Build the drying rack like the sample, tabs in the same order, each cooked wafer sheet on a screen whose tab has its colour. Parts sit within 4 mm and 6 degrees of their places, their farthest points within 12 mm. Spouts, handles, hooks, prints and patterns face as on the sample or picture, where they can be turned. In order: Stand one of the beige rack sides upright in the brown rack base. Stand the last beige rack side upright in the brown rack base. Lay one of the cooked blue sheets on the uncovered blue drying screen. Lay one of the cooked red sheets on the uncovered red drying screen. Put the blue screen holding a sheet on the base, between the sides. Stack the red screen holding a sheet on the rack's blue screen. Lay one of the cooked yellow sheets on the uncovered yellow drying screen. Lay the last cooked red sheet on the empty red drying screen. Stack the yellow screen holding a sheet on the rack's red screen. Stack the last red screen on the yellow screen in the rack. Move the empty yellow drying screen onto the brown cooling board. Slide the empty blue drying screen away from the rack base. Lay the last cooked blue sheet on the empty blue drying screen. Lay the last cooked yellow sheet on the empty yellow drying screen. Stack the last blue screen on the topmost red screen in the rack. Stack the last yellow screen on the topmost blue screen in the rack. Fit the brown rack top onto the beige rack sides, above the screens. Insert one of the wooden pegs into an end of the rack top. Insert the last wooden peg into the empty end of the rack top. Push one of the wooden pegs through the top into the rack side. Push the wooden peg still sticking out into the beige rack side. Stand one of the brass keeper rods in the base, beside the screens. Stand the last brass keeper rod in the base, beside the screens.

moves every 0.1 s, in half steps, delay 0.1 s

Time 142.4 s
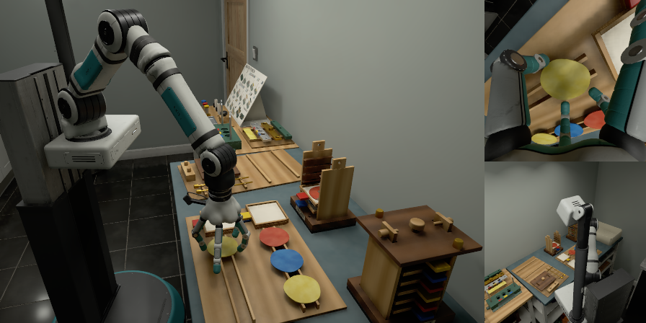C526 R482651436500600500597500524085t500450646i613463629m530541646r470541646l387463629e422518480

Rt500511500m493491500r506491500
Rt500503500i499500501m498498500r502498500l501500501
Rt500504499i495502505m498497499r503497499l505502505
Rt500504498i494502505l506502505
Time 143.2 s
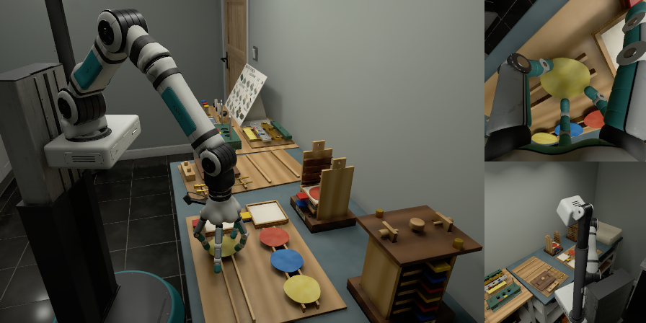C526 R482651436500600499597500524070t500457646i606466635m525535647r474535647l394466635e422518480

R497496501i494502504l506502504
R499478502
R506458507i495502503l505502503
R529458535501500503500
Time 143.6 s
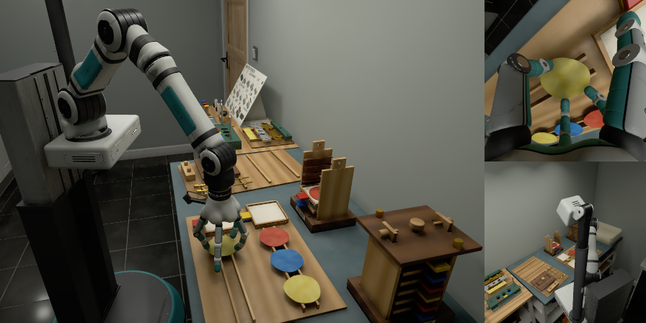C526 R482650436500600500597500524070t500457646i600468640m526535647r474535647l400468640e421517480

R557472569
R577490594499500502500i497501502l503501502
R586502604
R588506607499500502500
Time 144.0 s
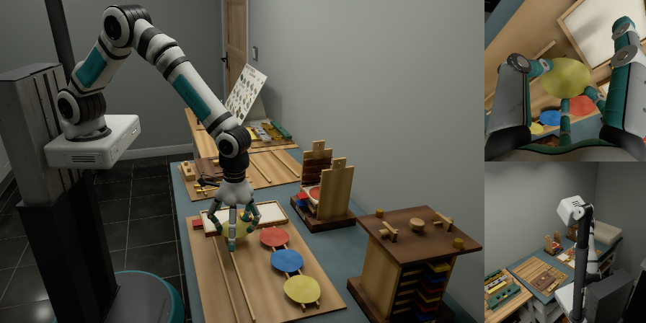C526 R493643448499600500597501524070t500457646i595470642m526535647r474535647l405469642e424516487

R586506604
R577510594
R562516579502500501500
R535526548
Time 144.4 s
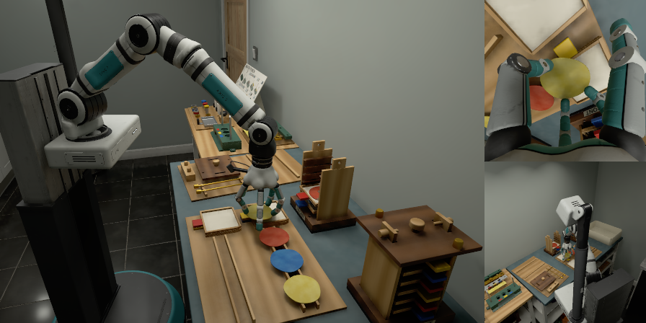C526 R511645471497600499597503524070t500457646i594470643m526535647r474535647l406470643e434522497

R512530518
R500520500
hold
hold
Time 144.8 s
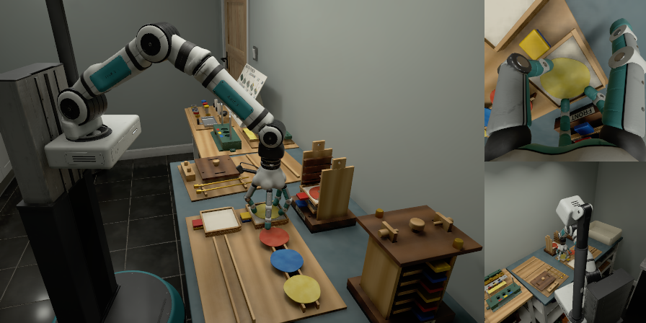C526 R516651477497600499597503524070t500457646i594470643m526535647r474535647l406470643e439527499

hold
Ri500500499m498498499l500500499
Rt500502499i505498497m499499499r501498499l495498497
Rt500498500i513495492m501502500r499501500l487496492
Rt500496500i517494488m502503500r498503500l487496492
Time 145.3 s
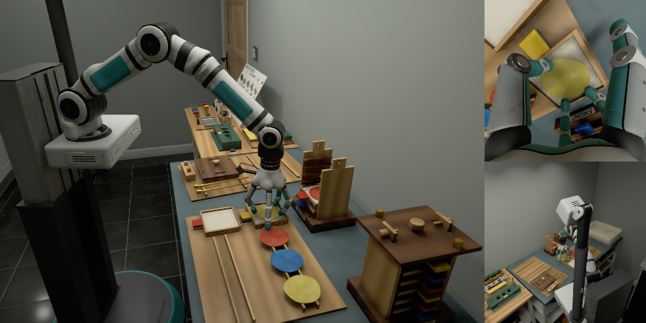C526 R516651477497600500597503524070t500458646i594470643m526535646r474535647l406470643e439527499

Rt500495500i514495489r498504500l488496491
hold
R498494499i504499496
R500474496i503499497l496498496
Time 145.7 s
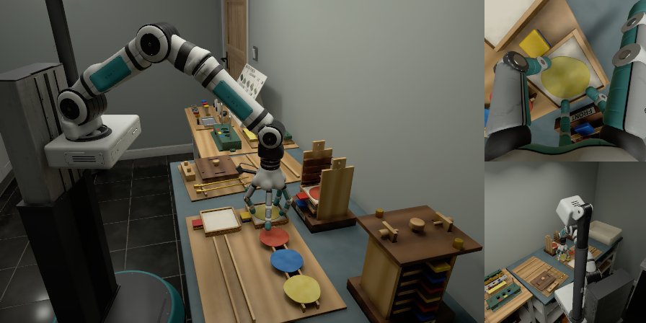C526 R516651477497600500597503524077t500453646i610464632m527537646r473538647l391465633e439527499

R501458485
R506464446i504499496
R509482405501500498500i503499497
R509496383501500496500
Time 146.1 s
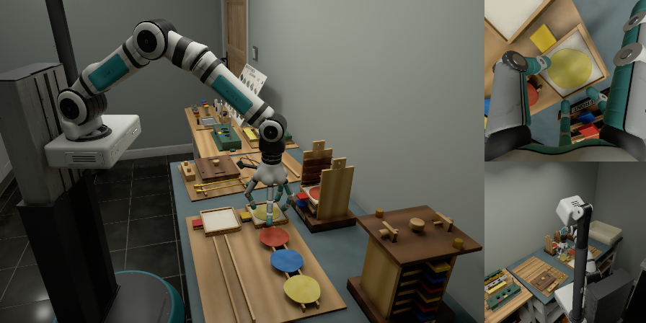C526 R517645475497600500597503524078t500452646i611464631m528538646r472538647l389464630e437526498

R503502386
R498504409499500497500
R496502438499500497500
R496498471
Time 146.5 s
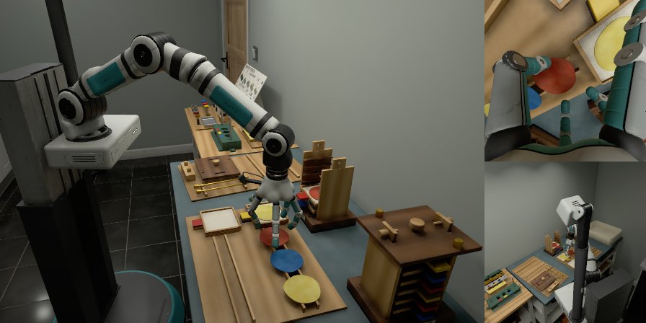C526 R518645449499600500597501524078t500452646i612464630m528538646r472538647l388463630e438533487

R497498492
hold
hold
hold
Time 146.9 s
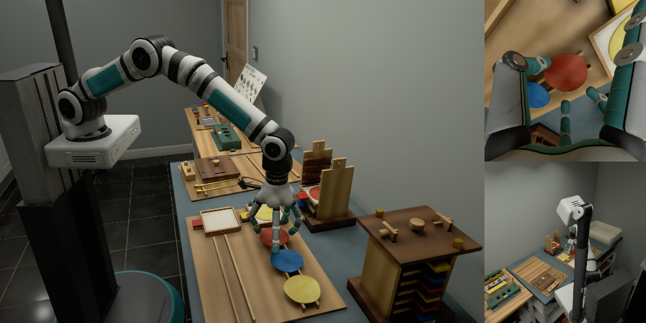C526 R518645445500600500597500524078t500452646i612464630m528538646r472538647l388463630e438534485

R499512502t500498500m502503500r498502500
R499524502t500496500m503505500r497504500
R497528501
R497522501
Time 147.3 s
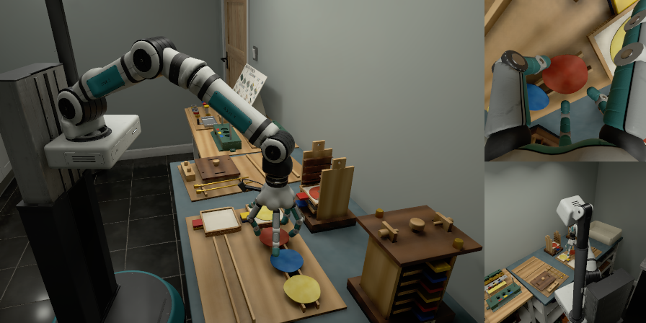C526 R518648445500600500597500524082t500451646i612464630m529540646r471540647l388463630e438536485

R497512501r499501500
hold
hold
R497498501t500501500i501500499m499499500r501499500l499500499
Rt500505500m497496500r503496500
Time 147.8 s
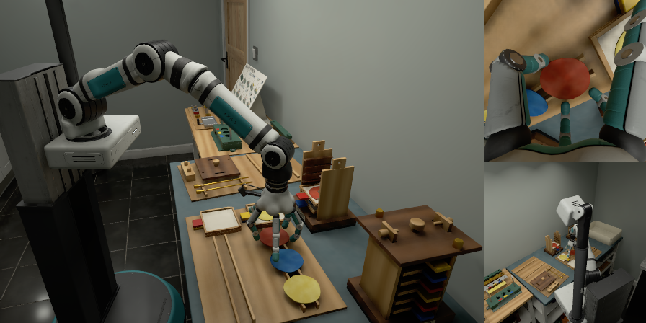C526 R518651445500600500597500524088t500449646i612464630m530542646r470542647l388463630e439537484

Rt500508500m495493500r505493500
Rt500510500m494491500r506491500
hold
Rt500503499i501499499m498497499r502497499l499500499
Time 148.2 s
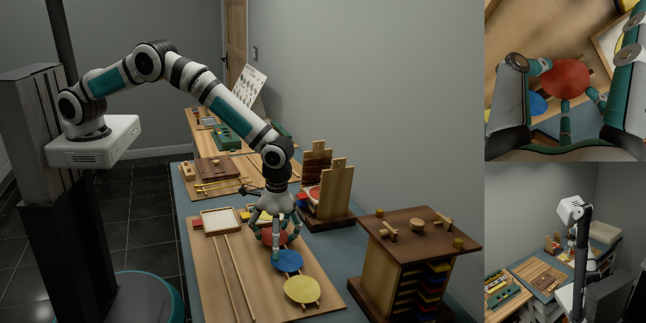C526 R518651445500600500597500524072t500457646i610464631m526536646r474536647l389464631e439537484

Rt500505499i498500502m497496499r503496499l502501502
Ri496501504l505501504
Rt500505499i494502505l505502504
Ri494502505l505502504
Rl505502504
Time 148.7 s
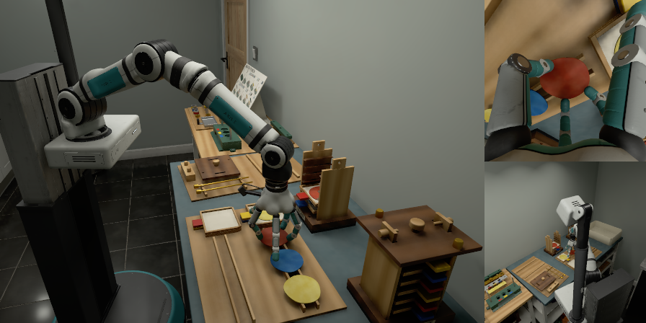C526 R518651445500600500597500524069t500458646i608465634m525535646r475534646l393465634e439537484

Ri499501501l506502504
R497498501
R496480500
R490460503i499500501l504501502
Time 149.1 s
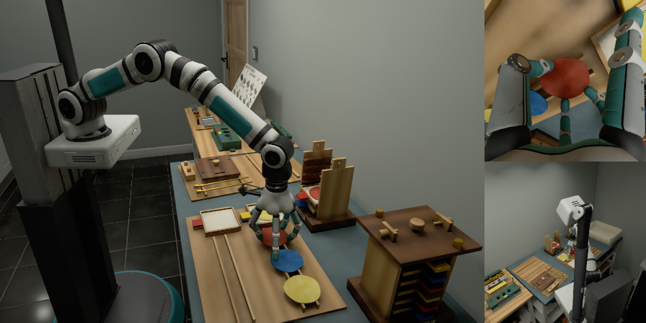C526 R518651446500600500597500524069t500458646i603467638m525535646r475534646l400468640e439537484

R468456518
R441468535l504501502
R419484548
R403500557499498502500
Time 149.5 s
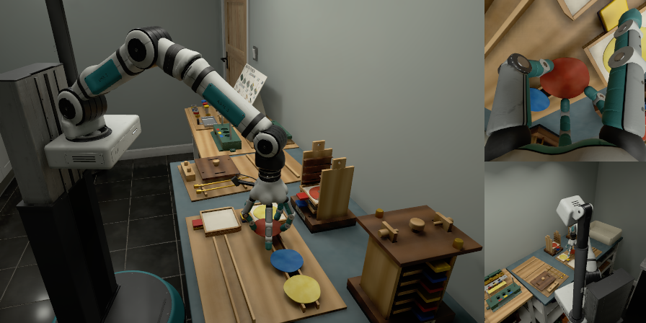C526 R512644449500600500597500524069t500458646i602467639m525535646r475534647l404469642e434527487

R392508563
R389508565501500503500
R399512557500500504500
R416518547
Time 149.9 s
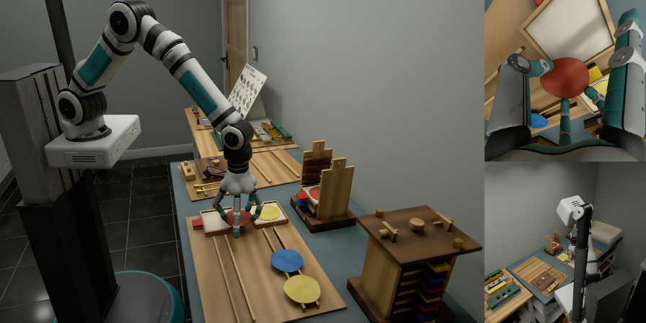C526 R490645462500600499597501525069t500458646i602467639m525535646r475534647l405469642e423512493

R449526527
R480530512
R495520502
R498506499
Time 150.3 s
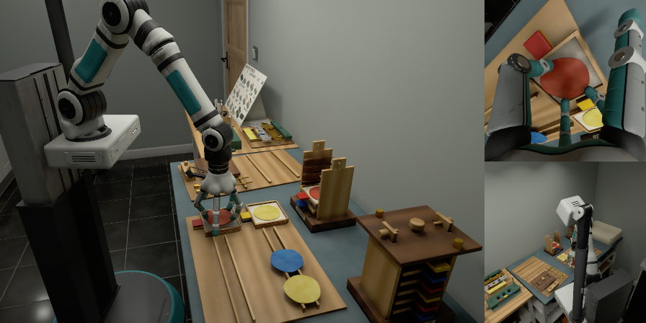C526 R478649468498600499597502525069t500458646i602467639m525535646r475534647l405469642e420509495

hold
hold
Rl501500501
Rt500502499i503499498m498498499r502498499l496499498
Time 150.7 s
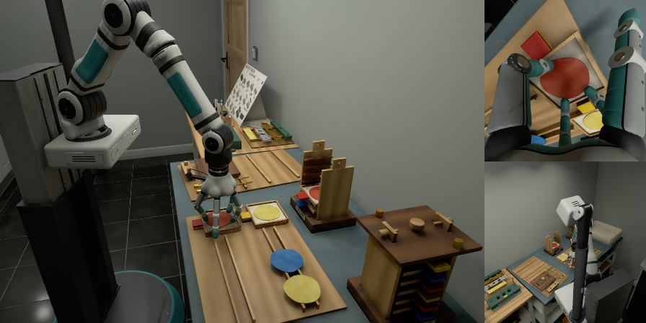C526 R478651468498600499597502525069t500458646i602467639m525535646r475534647l405469642e421509495

Rt500498500i506498495m501501500r499501500l488496492
Rt500495500i509497493m502503500r498504500l486495490
Rm503504500r497504500l488496491
Ri506498494m502503500r498503500l491497492
R498494499i504499496
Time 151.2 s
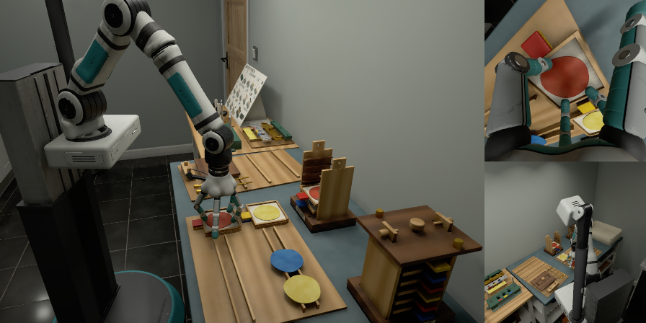C526 R478651468498600499597502525075t500454646i609465633m527537646r473537646l393465634e421509495

R498482499l497499497
R498470499
R497464501
R497466501
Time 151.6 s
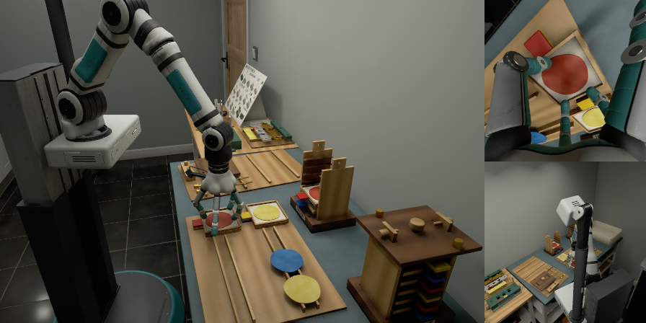C526 R478649468498600499597502525078t500453646i612464630m528538646r472538646l388463629e419508496

R498480499
hold
hold
hold
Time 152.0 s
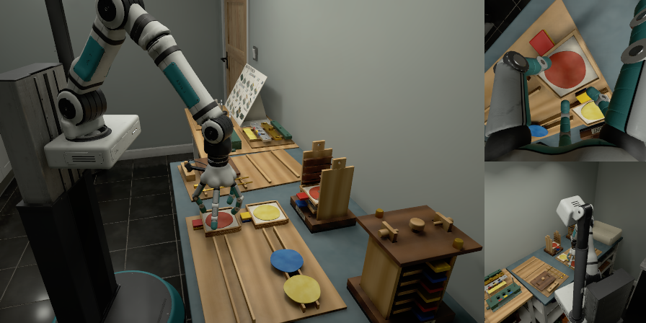C526 R478643468498600499597502525078t500453646i612464629m528538646r472538646l387463629e417506497

R497498501t500485500i499500500m494491500r507491500l502501501
Rt500480501m495493501r504494502l511504509
Rt500475499m495493501r506491500l515505512
Rt500472495m494492500r507490499l516505511
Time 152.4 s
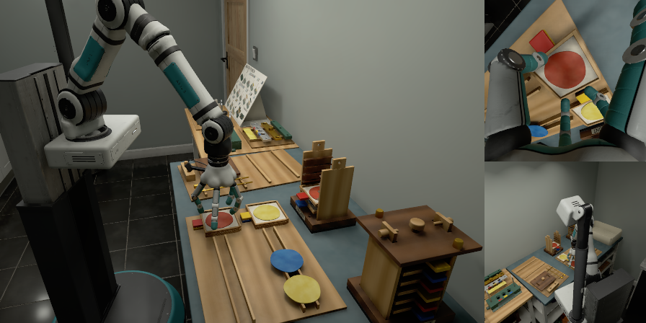C526 R478643468498600499597502525077t500441647i611464630m524533647r476533647l391464631e417506497

Rt500472493m494492500r508489498l517505510
Rt500478493r508490497l517505509
Rt500485495r508490497l517506507
Rt500489497r507490497l518506506
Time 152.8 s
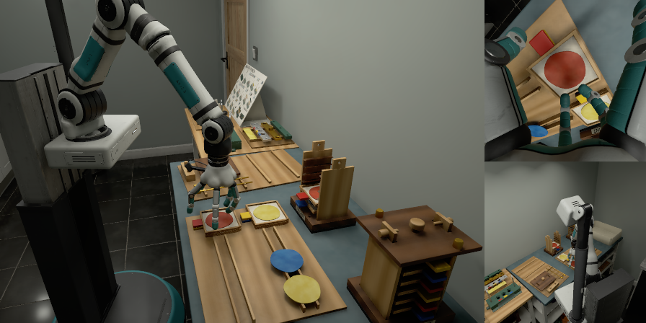C526 R478643468498600499597502525084t500408641i611464630m518525647r484522646l410471645e417506497

Rt500492498r507490497l518506505
Rt500492497r507490496l518506504
Rt500491496r507490495l518506503
Rt500491495r507490494l518506501
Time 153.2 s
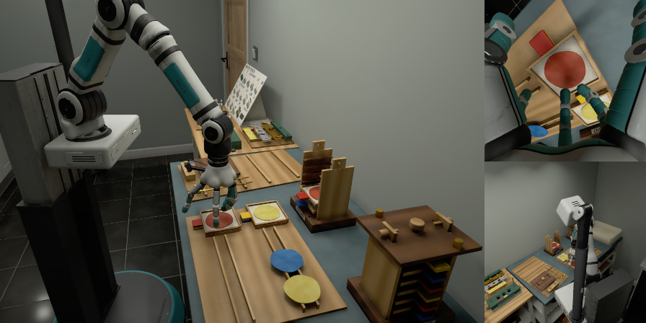C526 R478643468498600499597502525082t500396637i611464630m517523647r492510642l432478652e417506497

R500498500t500492496r507490494l518506500
R512500502501490496500t500492495r507491494l518506499
R523504507501476492500t500493495r507491494l518506498
R539506509501460487500t500492493r505493495l515505497
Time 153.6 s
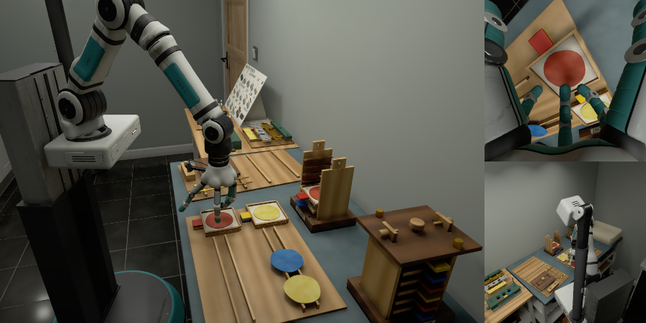C526 R479644469499600500596501527081t500384631i611464630m517523647r501499635l453485653e417506497

R553506512502448484500t500493494r503496496l511503497
R558506512500444483500l507502497
R554506510498446482500t500499499l506502497
R541504509498456484500t500501501
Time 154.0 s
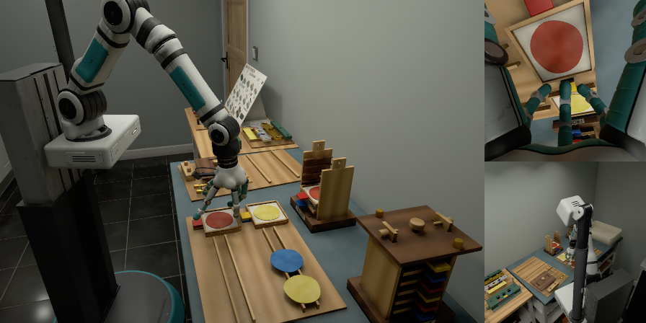C526 R490645471509600502580492559093t500375623i611464630m517523647r505493630l469490649e420508497

R528502506498470489500
R512500502498486495500
hold
Rl500500499
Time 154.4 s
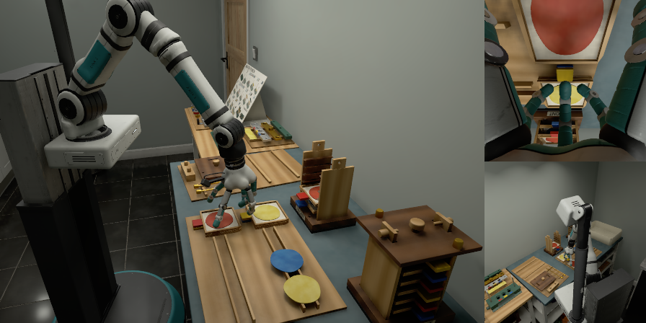C526 R497646473516599503564487576092t500376624i611464630m517523647r506492630l473491647e422510497

R498498499
R498502499
R498516499t500500499
R496532500501500498500
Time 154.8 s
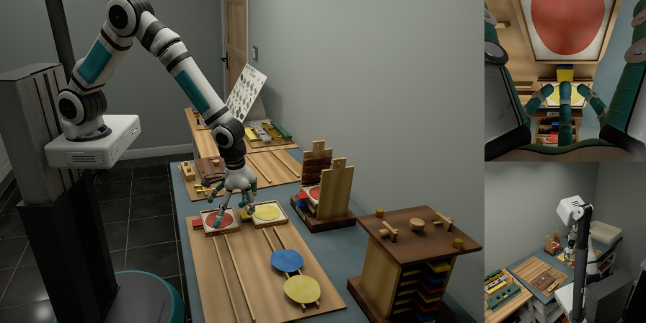C526 R497647473516599503564487576092t500376624i611464630m517523647r506492630l473491646e423510497

R496534499t500499499
R496526499
R498512499
hold
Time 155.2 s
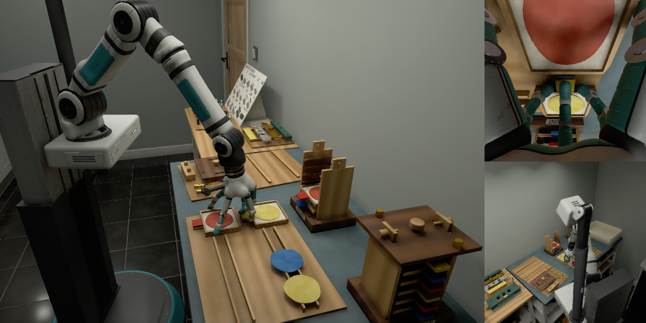C526 R497653472517599503564487576092t500376623i611464630m517523647r506492630l473491646e425513495

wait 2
Rm495494500r499502503l507502501
Rm492490496l511504497
Rm492489496l512504497
Rm491488494l514505494
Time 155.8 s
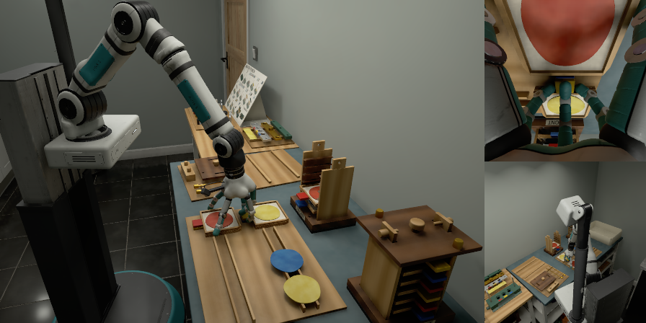C526 R497654472517599503563487576088t500375623i611464630m514519647r505494632l477492647e426514495

Rm490488493l514506493
Rm489489492
hold
Rm489491493l513508493
